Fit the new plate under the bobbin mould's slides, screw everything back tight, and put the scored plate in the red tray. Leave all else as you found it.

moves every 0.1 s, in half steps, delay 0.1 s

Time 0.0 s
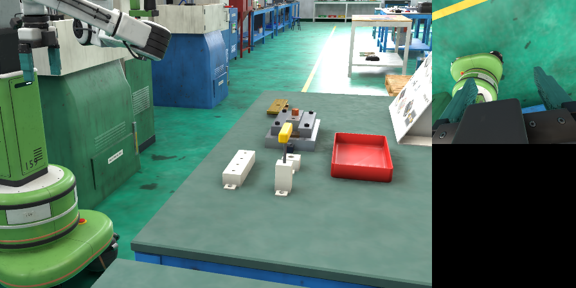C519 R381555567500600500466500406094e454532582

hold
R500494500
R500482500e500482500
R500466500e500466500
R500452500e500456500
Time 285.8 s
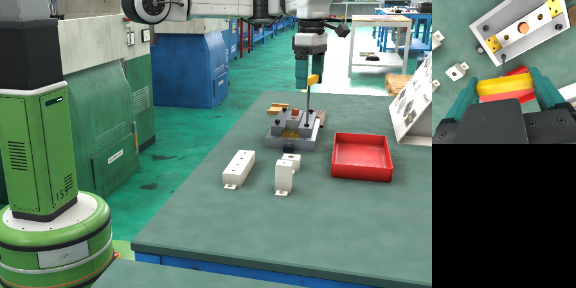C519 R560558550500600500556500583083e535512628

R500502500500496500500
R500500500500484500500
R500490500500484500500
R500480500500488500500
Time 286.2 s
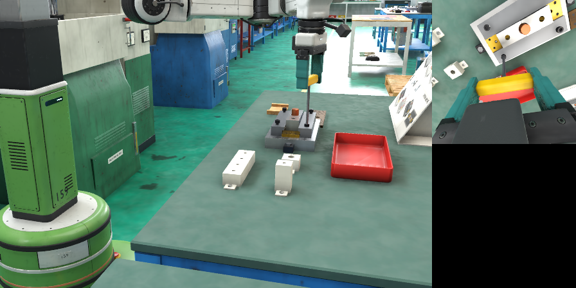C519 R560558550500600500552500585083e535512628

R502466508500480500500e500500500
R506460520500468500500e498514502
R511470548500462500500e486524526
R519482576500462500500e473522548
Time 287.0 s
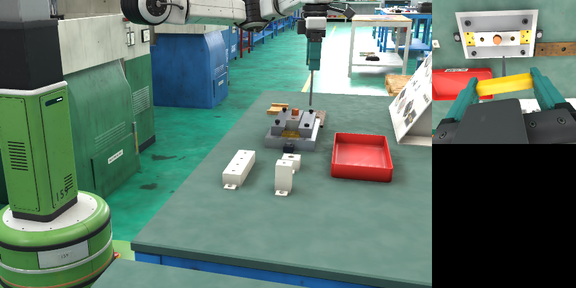C519 R566550573500600500506500600083e528517640

R513520556500462500500e473500534
R506530528500456500500e484496520
R502522510500432500500e492496510
R500508504500406500500e498500502
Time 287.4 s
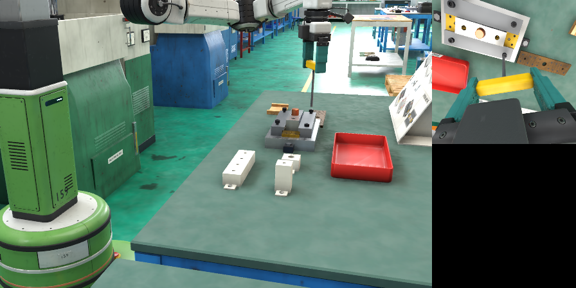C519 R569554583500600500473500596083e522518647

R500500502500394500500e502504496
R498498500500392500500e500498500
R498498500500392500500
R498498500500392500500e500500500
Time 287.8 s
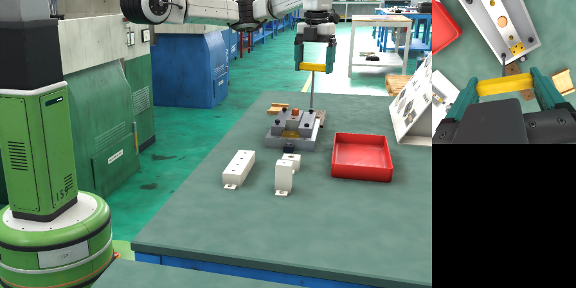C519 R569555584500600500418500557083e522518648

R500500498500390500500
R500498498500390500500e500492502
R500500500500392500500
R498498500500392500500e500502500
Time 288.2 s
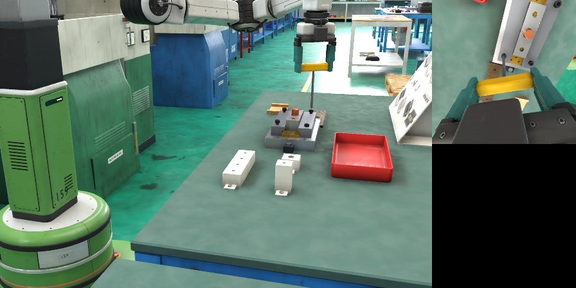C519 R569555584500600500402500479083e522518648

R498500498500390500500e500502500
R500498498500390500500e502494498
R500498500500390500500
R500500500500390500500e500502500
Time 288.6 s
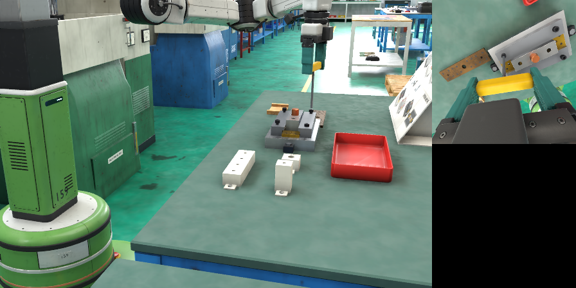C519 R569555584500600500457500410083e522518648

R500500500498390500500e500498500
R500498500498390500500e500496500
R500498500500390500500
R500500500500392500500e500504500
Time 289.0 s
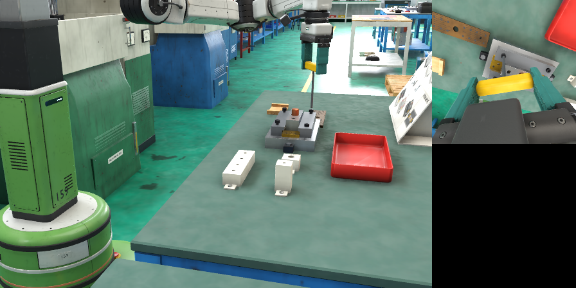C519 R569555584500600500537500407083e522518648

R500500500500392500500e500492502
R500498500500390500500
R500498500500390500500e500500500
R500500500500390500500
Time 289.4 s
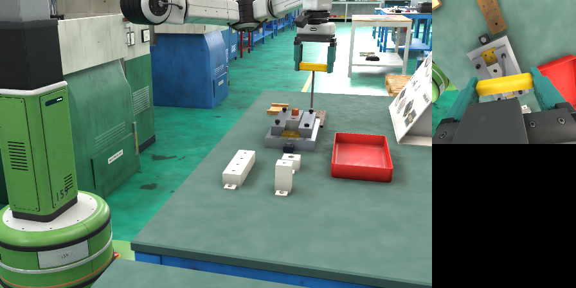C519 R569555583500600500593500463083e522518648

R500498500500390500500e500498500
R500500500500398500500e498494504
R500498500500436500500
hold
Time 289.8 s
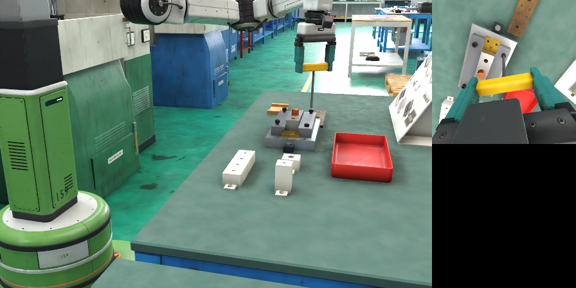C519 R569555584500600500593500537083e522518648

R500498500500496500500
hold
hold
R498504498
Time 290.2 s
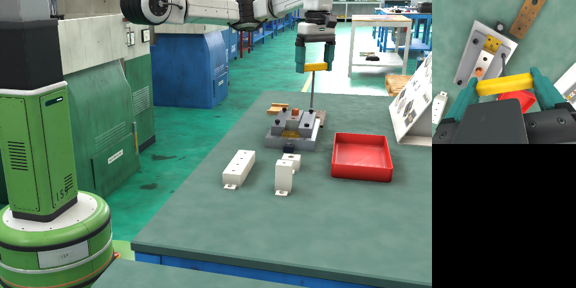C519 R569555584500600500591500542083e522518648

R498510498500502500500
R500512498500510498500e498500502
R500510500500522498500e496494506
R500506500500554500500e498502502
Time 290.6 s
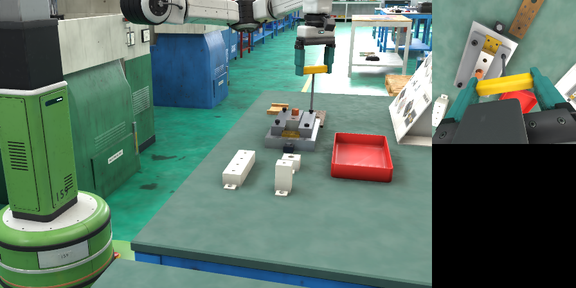C519 R569557583500600500593500537083e522518648

R500502500500588500500
R500502500500606500500
R498502500500610500500
R500502500500610500500
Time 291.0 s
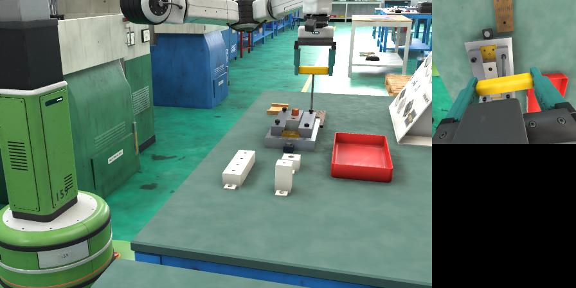C519 R569557583500600500596500473083e522518648

R500502500500610500500
R500502500500610500500
R498502500500608500500
R498502500500608500500
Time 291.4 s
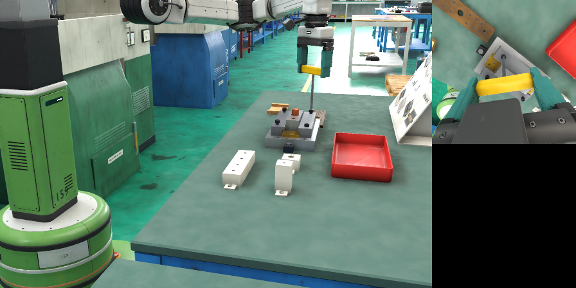C519 R569557584500600500555500417083e522518648

R500502500500610500500
R500502500500610500500
R500502500500610500500
R500502500500610500500
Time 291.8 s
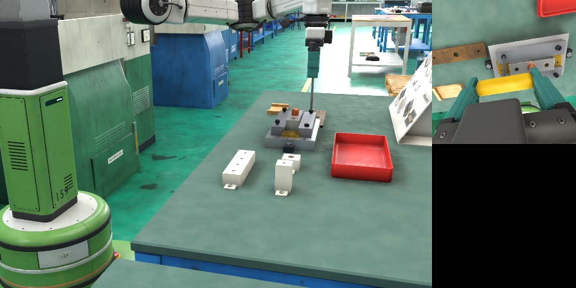C519 R569557584500600500468500405083e521518649

R500502500500610500500
R500502498500610500500
R500502500500610500500
R500502500500610500500
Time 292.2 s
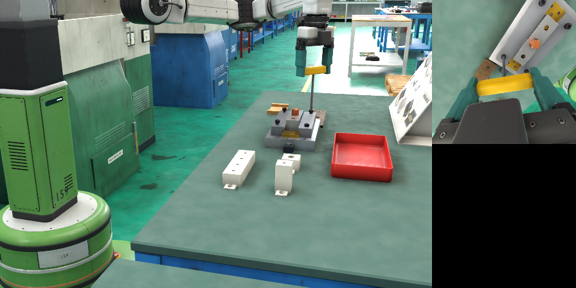C519 R569557584500600500414500449083e522518649

R500502500500608500500
R500502500500608498500e500510498
R500502500500610500500
R500502500500610500500
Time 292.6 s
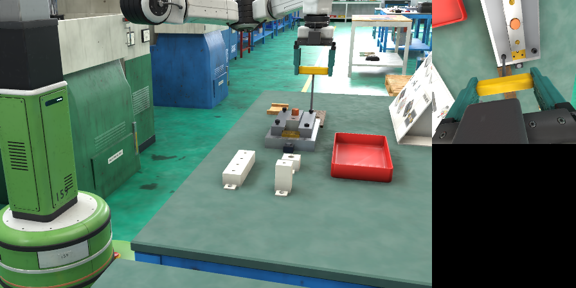C519 R569557584500600500407500536083e522518648

R500502498500610500500
R500502498500610500500
R500502498500610500500
R500502500500608500500
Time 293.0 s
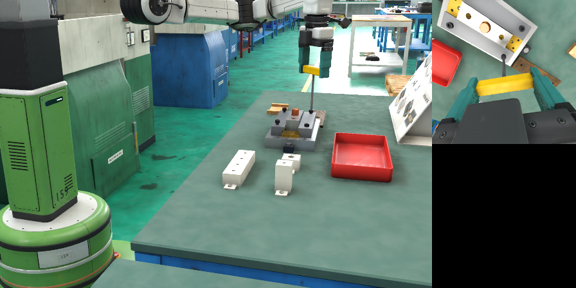C519 R569557584500600500463500593083e522518648

R500502500500608500500
R500502500500610500500e500510498
R500502500500600500500
R500492498500550500500
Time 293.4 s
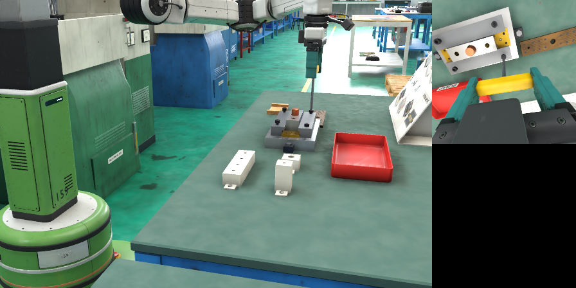C519 R569557584500600500541500591083e522518648

R500484500500494500500
R500482500500442500500
R500492500500408500500e500500500
R498500500500396500500e498504502
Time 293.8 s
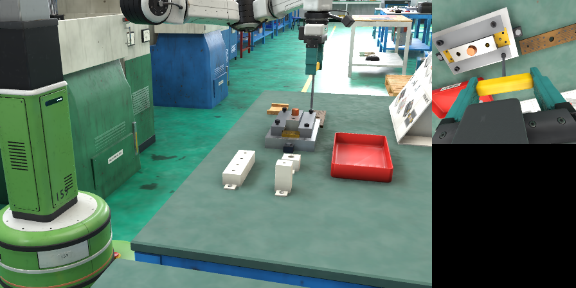C519 R569555584500600500535500594083e522518648

R498500502500394498500e498502502
R500498500500392500500e498496504
R500498500500392500500
R500500500500392500500
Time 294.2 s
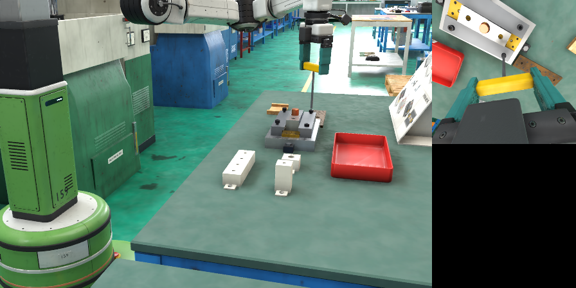C519 R569555584500600500449500586083e522518648

R498500500500392500500e500498500
R498498500500392500500e498490504
R498498500500392500500
R500500500500392500500e502506496
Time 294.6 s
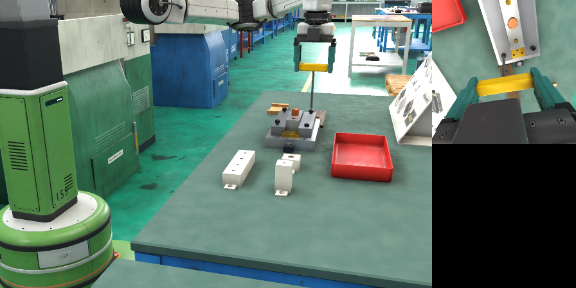C519 R569555584500600500405500532083e522518648

R500500500500394500500e500494502
R498498500500394500500
R498498500500392500500e500502500
R500498498500392500500
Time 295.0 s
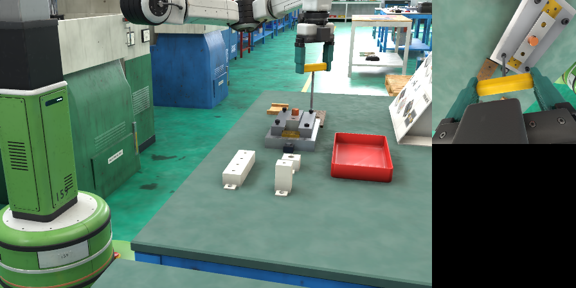C519 R568555584500600500416500446083e522518648

R500500498500392500500e502494498
R500500500500392500500
R500498500500392500500e500500500
R500500498498392500500e500498500
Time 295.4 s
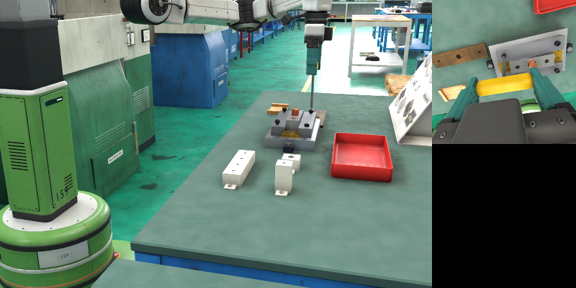C519 R569555584500600500481500402083e522518648

R500498500500392500500e498494504
R498498500500392500500
R500500500500392500500e502506496
R500500500500392500500e500498500
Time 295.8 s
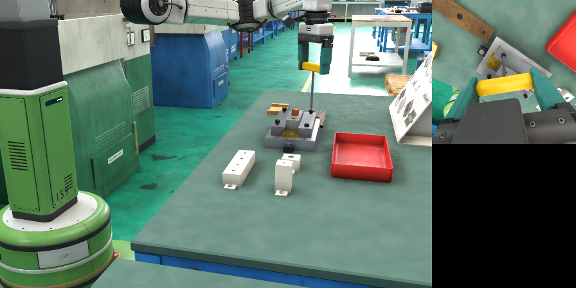C519 R569555583500600500558500419083e522518648

R500498500500392500500e500490502
R500498500500392500500
R500500500500400500500
R500500500500438500500e498504502
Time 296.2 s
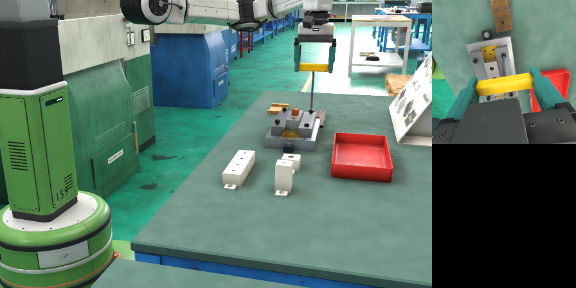C519 R569555583500600500599500485083e522518648

R500498500500478498500
R500498500500496498500
hold
hold
R498504500
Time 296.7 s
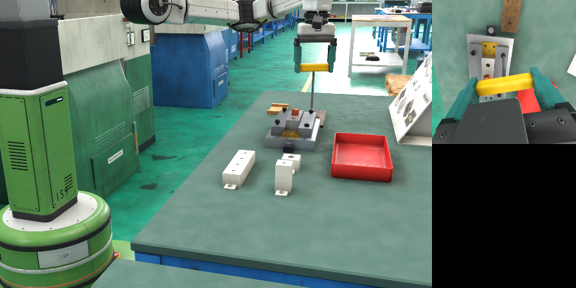C519 R569555583500600500600500504083e522519648

R498510500e498492504
R500512500500506500500e498492504
R500510500500520500500e498500502
R500506498500556500500e498502502
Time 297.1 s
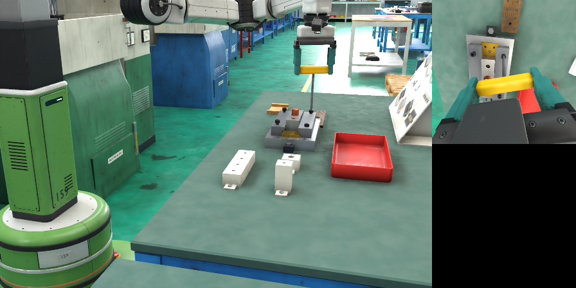C519 R569557583500600500600500503083e522518648

R498502498500590500500
R498502500500606500500
R498502500500610500500
R500502500500610502500
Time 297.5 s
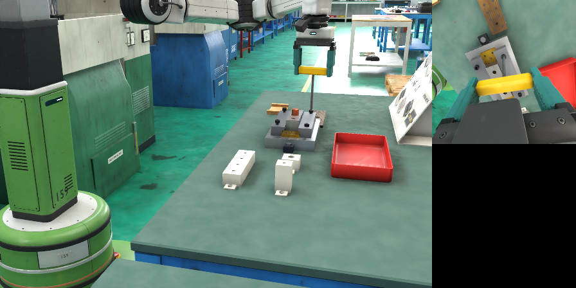C519 R569557583500600500590500457083e522518649

R500502500500610502500
R498502500500610500500
R498502500500610500500
R498502500500610500500e500510498
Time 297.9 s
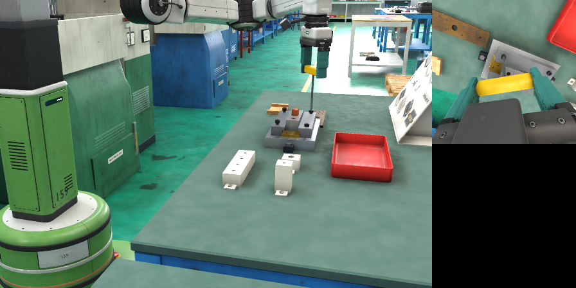C519 R569557584500600500530500405083e521518649

R500502500500610500500
R500502500500612500500
R500502500500610500500
R500502500500610500500
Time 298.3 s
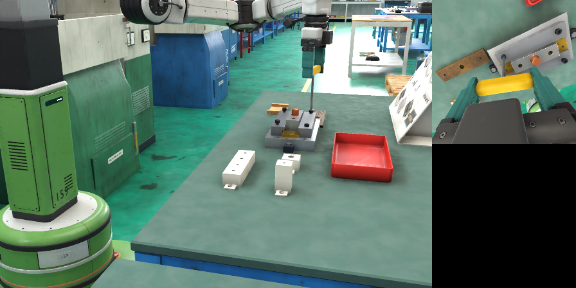C519 R569557584500600500442500418083e521518649

R500502500500610500500
R500502498500610500500
R500502498500610500500
R500502498500610500500
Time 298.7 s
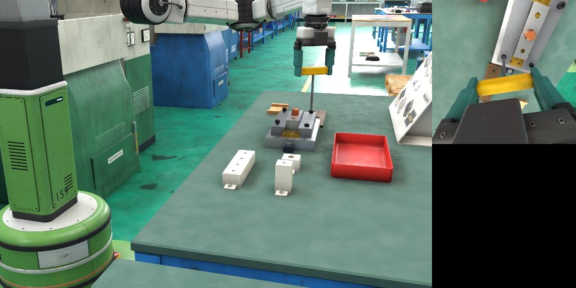C519 R569557584500600500403500476083e521518649

R500502500500610500500
R500502500500610500500
R500502500500610500500e500510498
R500502498500610500500
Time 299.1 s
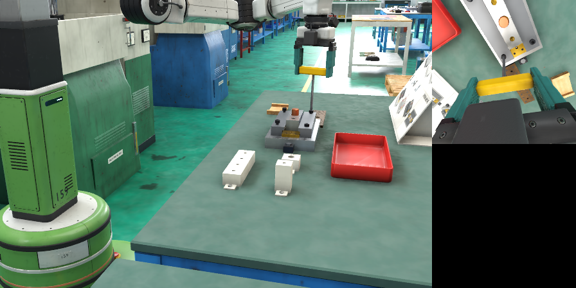C519 R569557584500600500422500563083e522517649

R500502498500610500500
R500502500500610500500
R500502500498608500500
R500502500500608500500
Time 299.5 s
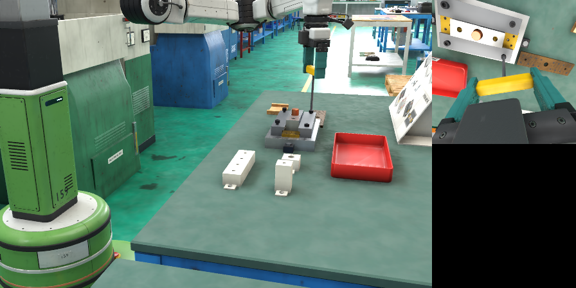C519 R569558584500600500492500600083e522518648

R500502498500600500500
R500492498500552500500
R500484498500494500500e504508494
R498482500500442500500e504504494
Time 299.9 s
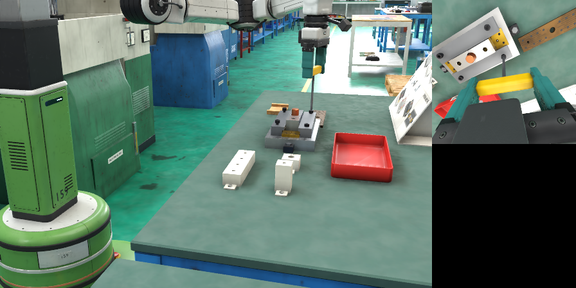C519 R569557583500600500552500585083e522517648

R498494502500408500500e500500500
R500498502500396500500
R500500500500394500500e498506502
R500498500500392500500e498494504
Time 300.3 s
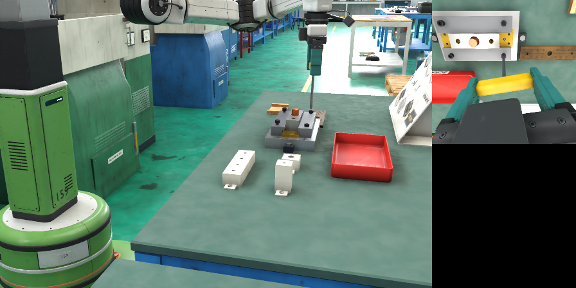C519 R569555584500600500497500600083e522519648

R498498500500392500500
R498500500500392500500e498502502
R500500500500392500500
R500498500500392500500e498494504
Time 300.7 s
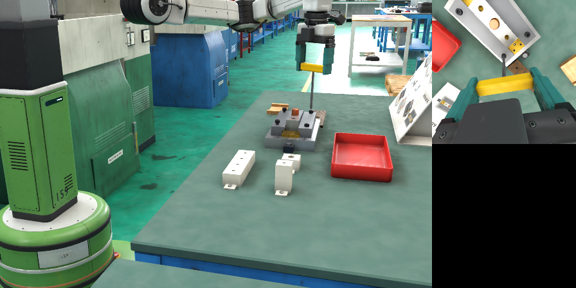C519 R569555584500600500426500567083e522519648

R500500500500392500500
R498498500502392500500e500504500
R498498498500394500500e500500500
R498500498500394500500e498492504
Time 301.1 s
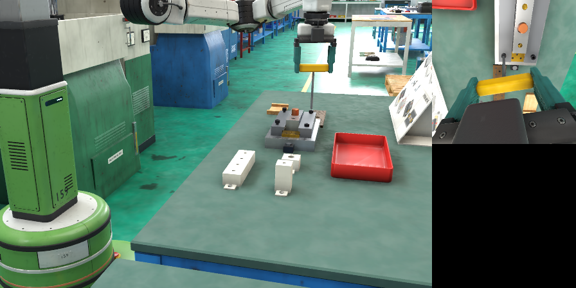C519 R569555584500600500400500502083e522519648

R500500500500392500500
R500498500500392500500e500504500
R500498500500392500500e502496498
R498498500500392500500e498494504
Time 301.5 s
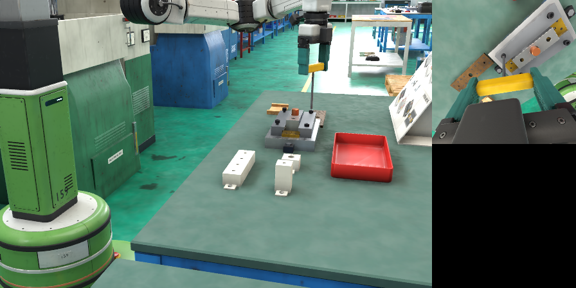C519 R569555583500600500429500430083e522519648

R500500500498392500500
R500500500498392500500e500508498
R500498498500392500500e502496498
R500498498500392500500e500492502
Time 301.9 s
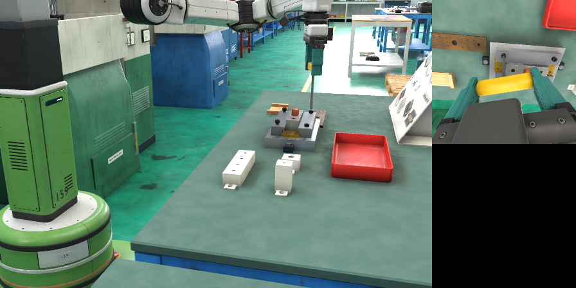C519 R569555584500600500501500400083e522519648

R500500500500392500500
R500500500500392500500
R500498498500392500500e502496498
R500498500500392500500e500488502
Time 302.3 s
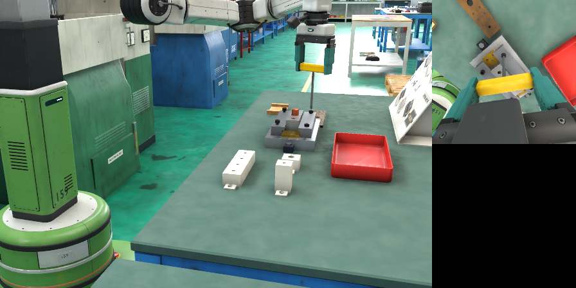C519 R569555583500600500580500440083e522519648

R500498502500400500500
R500500500498438500500
R500500500500478500500
R500500500500496500500
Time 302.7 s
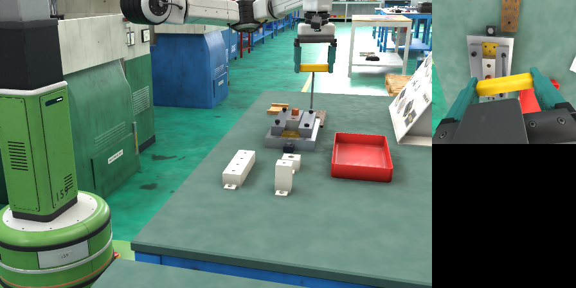C519 R569555583500600500600500502083e522519648

hold
hold
R500502500
R500508500
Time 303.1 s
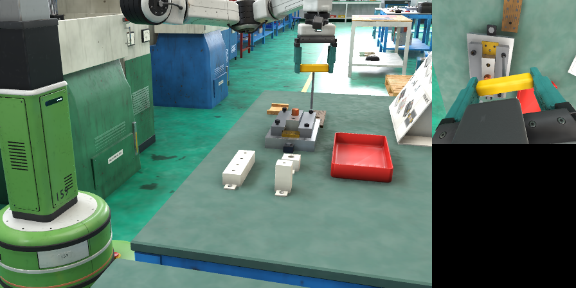C519 R569555583500600500600500504083e522519648

R500512500500506500500e496494506
R498512500500520500500e496486508
R498506500500556500500e496498506
R498502500500590500500
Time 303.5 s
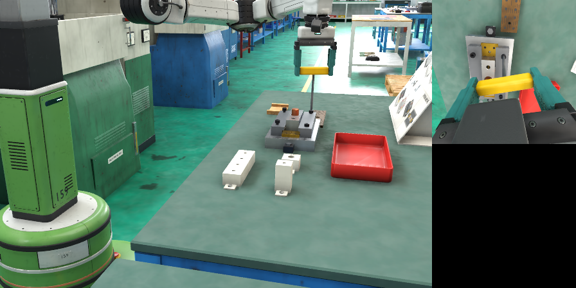C519 R569557583500600500600500500083e522518648

R500502500500606500500
R500502500500610500500
R500502500500610500500
R500502500500610500500
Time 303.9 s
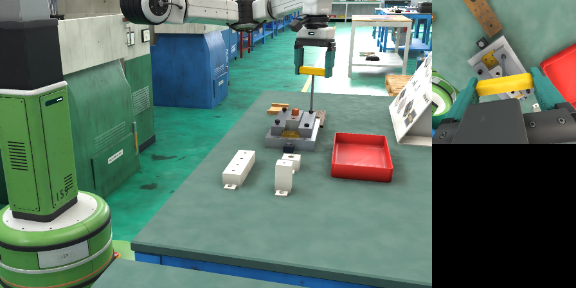C519 R569558583500600500573500431083e522518649

R500502500500610500500
R498502500500610500500
R498502500500610500500
R500502500500610500500
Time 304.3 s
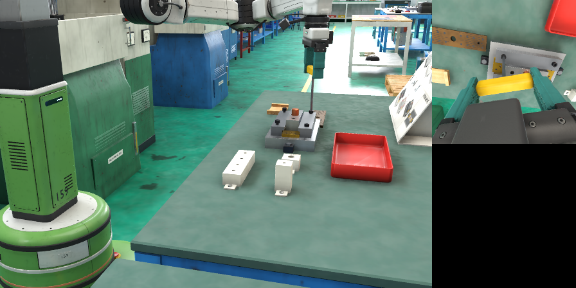C519 R569558584500600500510500400083e521518649

R500502500500610500500
R500502500500610500500
R500502500500610500500
R500502500500608500500
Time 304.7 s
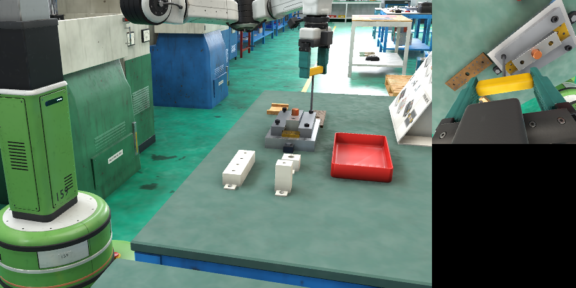C519 R569558584500600500427500432083e521518649

R500502498500608500500
R500502498500610500500e500512498
R500502500500610500500
R500502500498610500500
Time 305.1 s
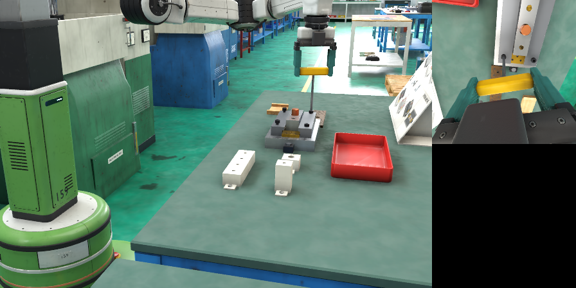C519 R569558584500600500400500506083e522518648

R500502500500610500500
R500502498500610500500
R500502498500610500500
R500502498500610500500
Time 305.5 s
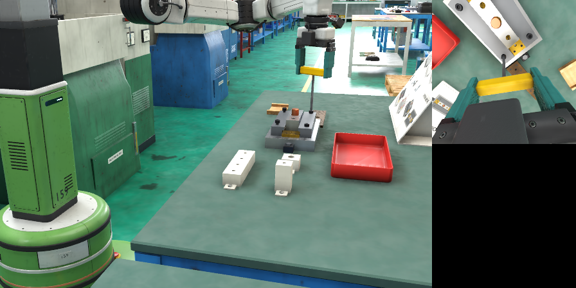C519 R569558584500600500436500577083e522518648

R500502498500610500500
R500502500500610500500
R500502500500610500500
R500500500500600500500
